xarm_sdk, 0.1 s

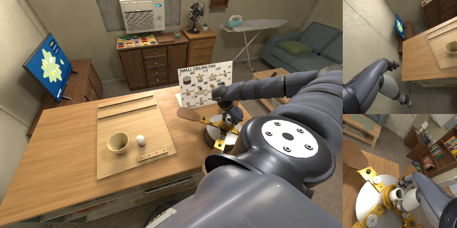R 236 -563 186, 1 0 -100, -75 -66 -1, 30, tips 14 23 124, 24 68 126, 7 68 125, -10 40 63, -21 40 56. L 378 332 484, 0 0 -100, -100 0 0, 96, tips 15 12 123, 21 -106 124, 4 -106 125, -13 -107 122, -28 -104 102. Base. Head -40 50. Camera 108 -49 760, 49 -41 -77, -64 -77 0
right.set_servo_cartesian([235.6, -563.4, 186.1, -179.7, -0.5, -48.6])
right.set_gripper_position(265)
right.move_thumb(14.4, 23.1, 124.1)
right.move_index(24.1, 68.2, 125.5)
right.move_middle(6.6, 67.8, 124.7)
right.move_ring(-10.2, 40.1, 62.7)
right.move_little(-21.1, 39.6, 56.4)
left.set_servo_cartesian([378.4, 332.1, 483.8, -180.0, 0.0, -90.0])
left.set_gripper_position(850)
left.move_thumb(15.0, 12.0, 123.1)
left.move_index(21.1, -105.7, 124.2)
left.move_middle(4.0, -106.2, 125.3)
left.move_ring(-12.5, -106.9, 121.5)
left.move_little(-28.1, -104.4, 102.2)
base.move(0.0, 0.0, 0.0)
head.move(-39.8, 50.4)

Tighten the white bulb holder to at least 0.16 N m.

right.set_servo_cartesian([235.8, -563.6, 186.1, -179.8, 0.0, -74.6])
right.set_gripper_position(134)
right.move_thumb(16.4, 38.1, 121.1)
right.move_index(23.0, 59.6, 123.6)
right.move_middle(6.4, 61.1, 123.1)
right.move_ring(-10.3, 40.2, 61.2)
right.move_little(-21.1, 39.6, 54.4)
left.set_servo_cartesian([378.8, 331.8, 483.7, -180.0, 0.0, -90.0])
base.move(-0.1, 0.0, 0.0)
